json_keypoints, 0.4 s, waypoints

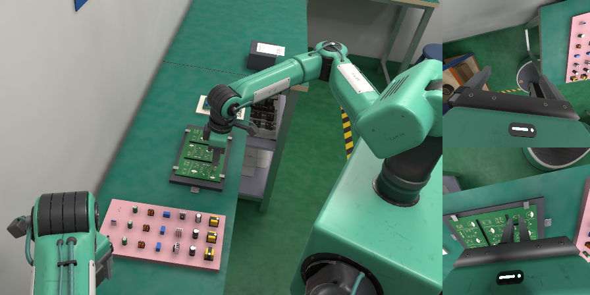R 505 -224 56, 0 0 -100, -37 93 0, 12. L 439 375 223, 0 0 -100, 0 -100 0, 110. Camera 109 632 915, 31 -69 -65, -86 -49 11
{"right": {"points": [505.6, -224.5, 176.4, 511.3, -238.7, 56.3, 499.5, -209.1, 56.5]}, "left": {"points": [439.6, 375.5, 343.1, 439.5, 310.5, 223.2, 439.4, 440.5, 223.1]}}

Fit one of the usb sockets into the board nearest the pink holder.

{"right": {"points": [505.7, -224.8, 165.0, 509.2, -233.6, 45.0, 501.8, -214.8, 45.1]}, "left": {"points": [439.6, 375.6, 343.0, 439.5, 310.6, 223.0, 439.4, 440.6, 223.1]}}
